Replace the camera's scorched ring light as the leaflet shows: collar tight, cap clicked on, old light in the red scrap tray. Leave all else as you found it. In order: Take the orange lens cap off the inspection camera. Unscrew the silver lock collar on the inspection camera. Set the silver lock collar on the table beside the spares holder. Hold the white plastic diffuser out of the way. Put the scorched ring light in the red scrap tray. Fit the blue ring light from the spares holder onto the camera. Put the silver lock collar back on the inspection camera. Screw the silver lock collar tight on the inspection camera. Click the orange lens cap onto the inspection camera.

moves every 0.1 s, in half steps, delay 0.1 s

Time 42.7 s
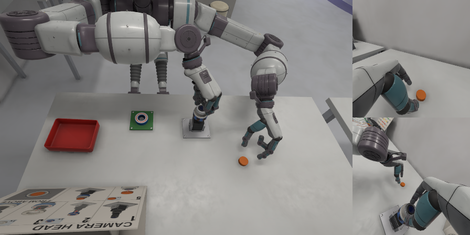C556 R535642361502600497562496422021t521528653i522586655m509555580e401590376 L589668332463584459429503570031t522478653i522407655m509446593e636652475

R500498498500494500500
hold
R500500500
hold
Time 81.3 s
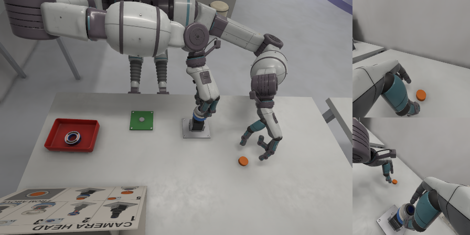C556 R535643360501600497536497407031t522521654i522589655m509556580e409576381 L589668332463584459429503570042t521485653i521399655m509446593e636652475

Rt499501500m500500509
hold
R500500504i500501500m500500504
R499502522t500501500
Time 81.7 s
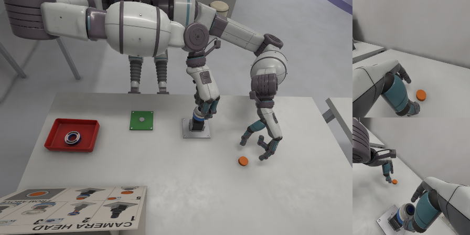C556 R535643360501600497536497407035t521519654i522595655m509554591e409576381 L589668332463584459429503570042t521485653i521399655m509446593e636652475

R495502540
R473502535
R447500520
R427502520i500489500e434496510
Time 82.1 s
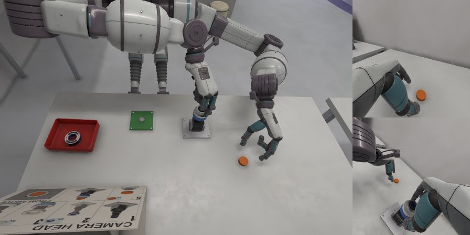C556 R532644365501600496536496407040t521520654i521607655m509554593e405575381 L590668331463584459429503570042t521485653i521399655m509446593e636652475

R427502532i501483500e434490514
R469500545i502484499
R521498545i501496499
R565502526i500502500e568506488
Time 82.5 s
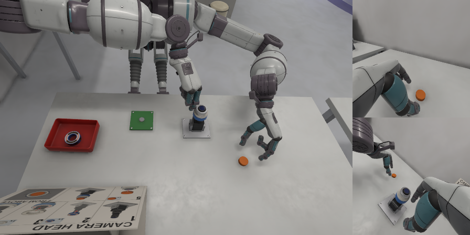C556 R522643372502600496536496407032t521520654i522591654m509554593e399573383 L589667332464584459429503570042t521485653i521399655m509446593e636652475

R584504503i499504501e581532476
R585502483i499506501e581540476
R573504466i498512501e566526486
R529502455i498514501
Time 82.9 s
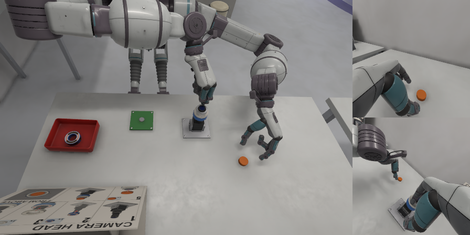C556 R538643373501600497536497407032t521520654i522590655m509554593e415578379 L589668332464584459429503570042t521485653i521399655m509446593e636652475

R479502455i500504500
R435498472i500499500
R414498495
R411500515i500493500
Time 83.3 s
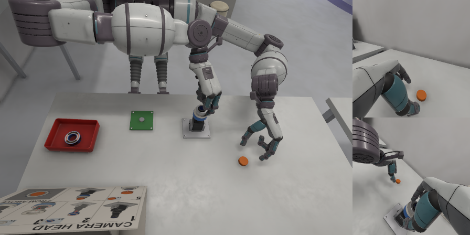C556 R533644365501600497537497407039t521520654i521606655m509554593e405580379 L589668331463584459429503570042t521485653i521399655m509446593e636652475

R425500534i501485500
R471498545i502487500
R523498545i500497500
R565500526i500501500e568486496
